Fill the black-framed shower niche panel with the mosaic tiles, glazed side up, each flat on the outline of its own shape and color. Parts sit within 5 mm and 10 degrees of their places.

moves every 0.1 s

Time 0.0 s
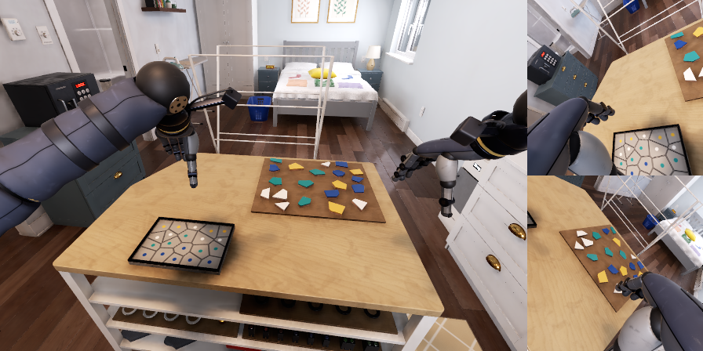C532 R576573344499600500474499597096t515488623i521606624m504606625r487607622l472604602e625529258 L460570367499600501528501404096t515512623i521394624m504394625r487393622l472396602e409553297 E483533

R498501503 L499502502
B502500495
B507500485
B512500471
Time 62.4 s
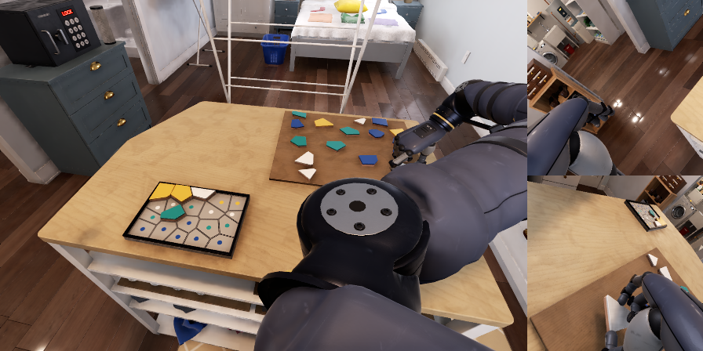C544 R595615369500600500403500475022t516520606i517573607m506544564r490541557l478541551e598543309 L377566299499600500587501450096t515512623i521394624m504394625r487393622l472396602e389548212 E439544

R452493493500493501500
R443497491500491501500m500501499r500501499
R439499490500491500500e497486499
R438500490500491500500e495488505
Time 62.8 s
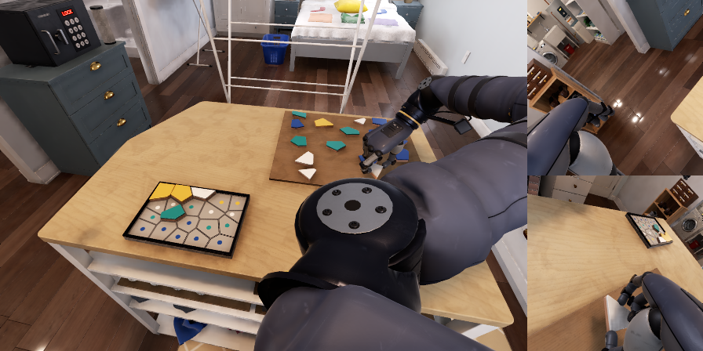C544 R572613366501600500407501463023t516520606i517573607m506545563r490542556l478542551e597538307 L377566299499600500587501450096t515512623i521394624m504394625r487393622l472396602e389548212 E439544

R438501490500491501500e494492509
R438501490500491501500
R439501490500491501500
R439501490500490501500
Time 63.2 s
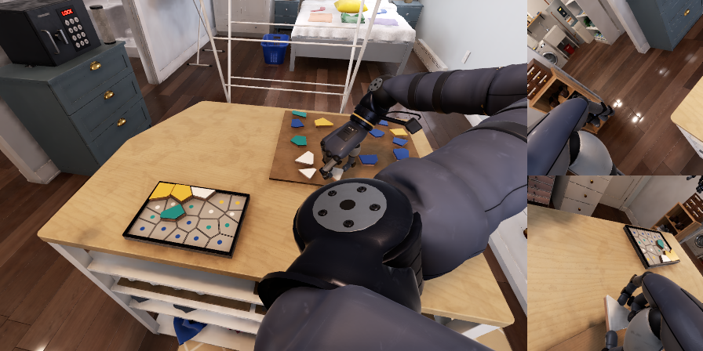C544 R545612362501600500413501451023t516520606i517573607m506545562r490542556l478542551e594535313 L377566299499600500587501450096t515512623i521394624m504394625r487393622l472396602e389548212 E439544

R439501490500490501500
R438501490500491501500
R439501491500491501500
R439501491500491501500
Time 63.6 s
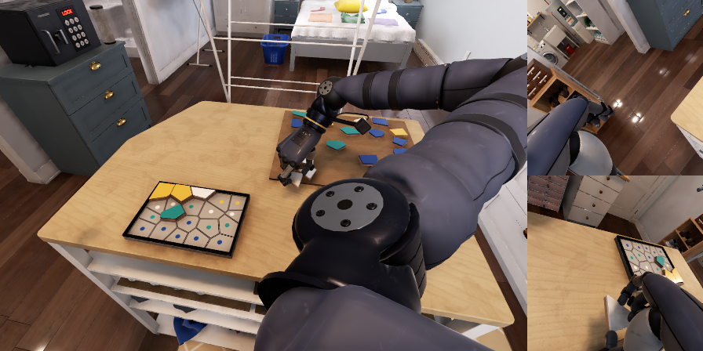C544 R518612359500600500421500438023t516520606i517573607m506545562r490542556l478542551e587538326 L377566299499600500587501450096t515512623i521394624m504394625r487393622l472396602e389548212 E439544

R439501490500491500500
R439501490500491500500
R439501490500491501500
R439501490500491501500
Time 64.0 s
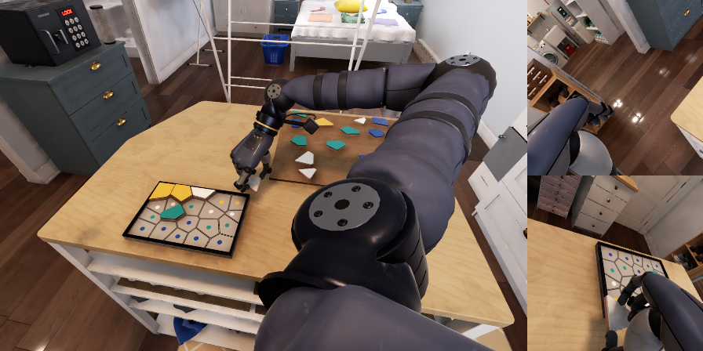C544 R491612355500600500430500428023t516520606i517573607m506545562r490542556l478542551e574547342 L377566299499600500587501450096t515512623i521394624m504394625r487393622l472396602e389548212 E439544

R439500490500491500500
R439500490500491500500
R438501490501491501500
R439501490501491501500
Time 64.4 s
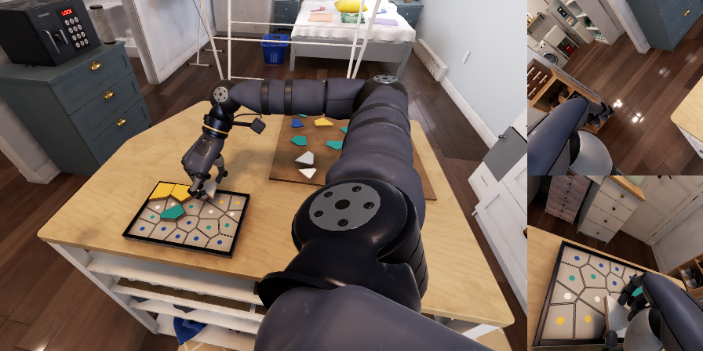C544 R464612351500600500441500419023t516520606i517573607m506545562r490542556l478542551e552560355 L377566299499600500587501450096t515512623i521394624m504394625r487393622l472396602e389548212 E439544

R441502490500491501500
R445503491500491501500e440515509
R455504493501493500500e451510504
R467504494501495500500
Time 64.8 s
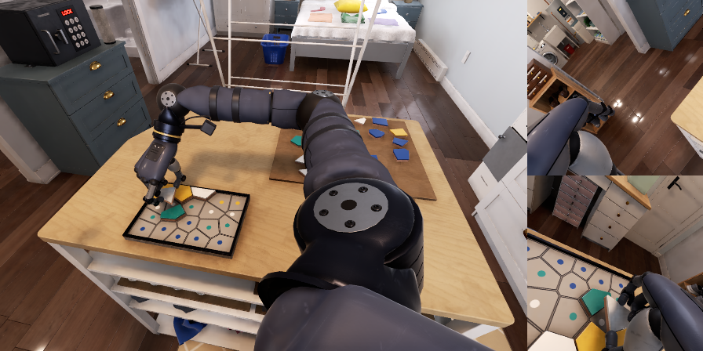C544 R441613348500600500452500412023t516520606i517573607m506545562r490542556l478542551e527568360 L378566299499600500587501450096t515512623i521394624m504394625r487393622l472396602e389548212 E439544

R480505496
R490506498500499501500
R497507500
R500508500
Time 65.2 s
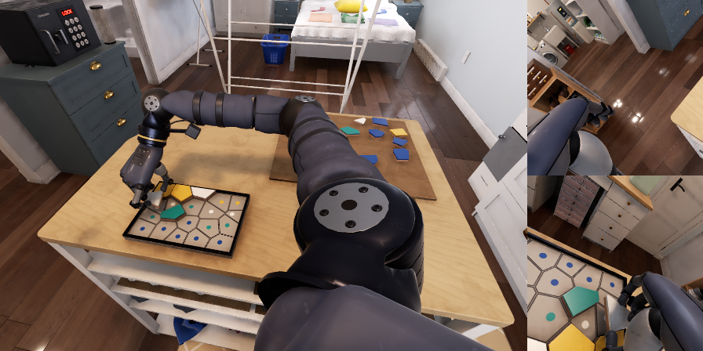C544 R435616347500600500454500411023t516520606i517573607m506545562r490542556l478542551e521571360 L377566299499600500587501450096t515512623i521394624m504394625r487393622l472396602e389548212 E439544

hold
hold
hold
R500504499
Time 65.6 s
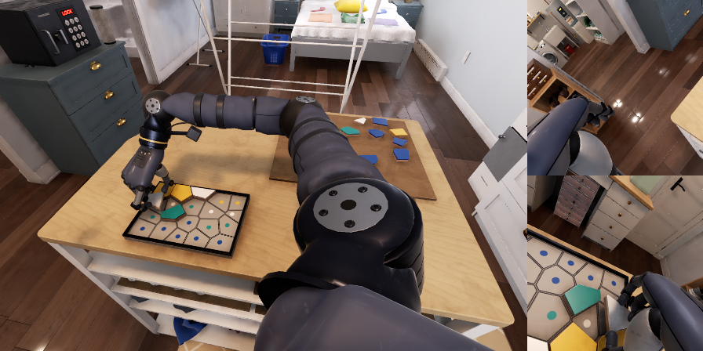C544 R435617347500600500454500411023t516520606i517573607m506545562r490542556l478542551e521571360 L377566299499600500587501450096t515512623i521394624m504394625r487393622l472396602e389548212 E439544

R500506499
R499506500
R499505500
R500505500
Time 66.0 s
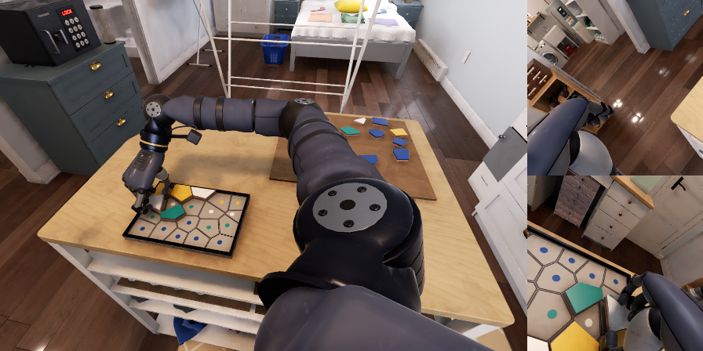C544 R435619347500600500454500411023t516520606i517573607m506545562r490542556l478542551e521572360 L377566299499600500587501450096t515512623i521394624m504394625r487393622l472396602e389548212 E439544

R501503500
R501502501
Rt501505499i501494499
Rt500502500i500498500
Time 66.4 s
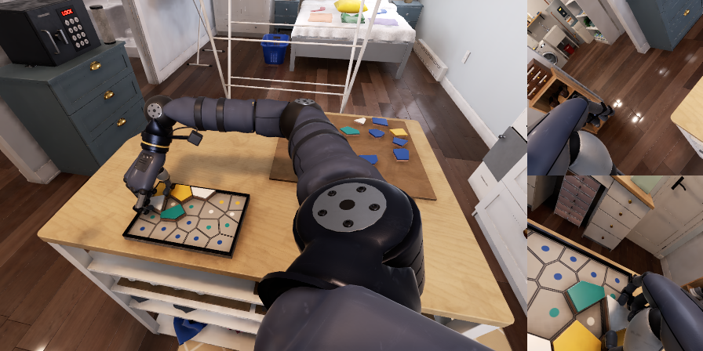C544 R435620347500600500454500411023t517520606i517573608m506545562r490542556l478542551e521572360 L377566299499600500587501450096t515512623i521394624m504394625r487393622l472396602e389548212 E439544

R500501500t500499500i500501500
Rt499498500i500502500
Rt499497499i500502499
Rt500498500m500500501r500500501l500500501
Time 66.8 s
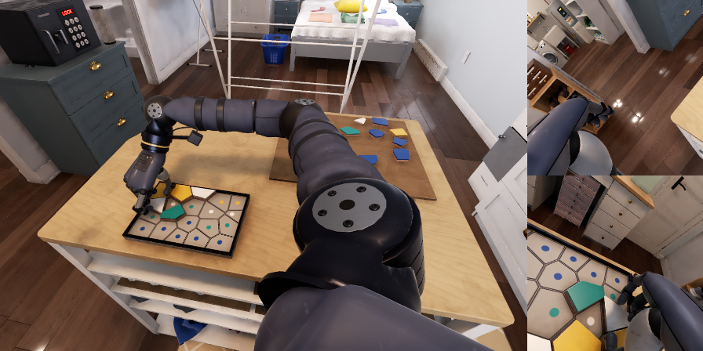C544 R435620347500600500454500411026t516518606i516575607m506545562r490542556l478542551e521572360 L377566299499600500587501450096t515512623i521394624m504394625r487393622l472396602e389548212 E439544

R500500499t500499500i500501500m500499505r500500503l500498504
R500494499m500498507r500499503l500499503
R499487501m500499507r500497504l501497503
R492480504m500500506r500497504l501498503
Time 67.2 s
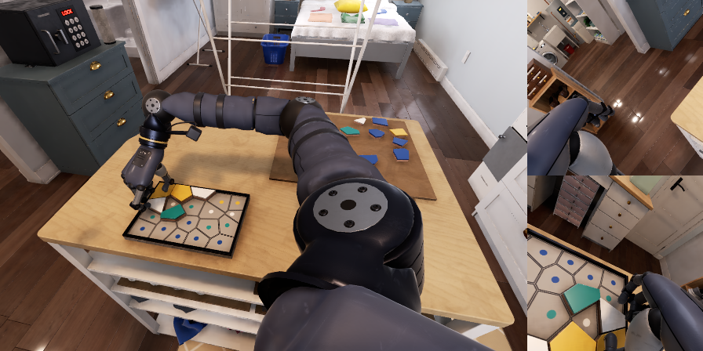C544 R435615348500600500454500411027t516518606i516576608m506543570r490540561l478539555e521571360 L377566299499600500587501450096t515512623i521394624m504394625r487393622l472396602e389548212 E439544

R486478507m500500504
R488485505m500500503r500500502
Rr500500502l501500502
hold
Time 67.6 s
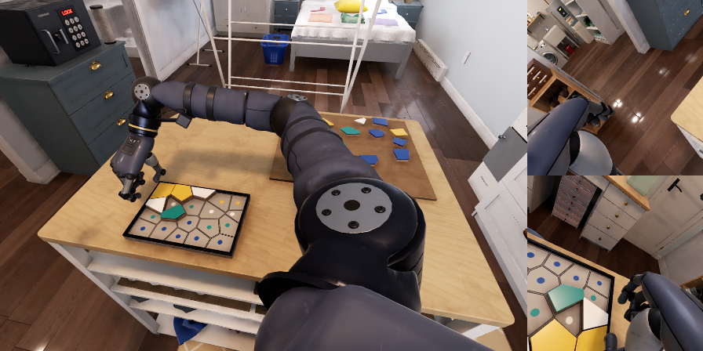C544 R431610349500600500454500411027t516518606i516576608m506543574r490539564l479538558e516570360 L378566299499600500587501450096t515512623i521394624m504394625r487393622l472396602e389548212 E439544

R501501500r500500502
R501501500t500499501i500502500r500501501l500500501
R505501502500501500500r500501501
R511501504t500499500r500501501l500501501
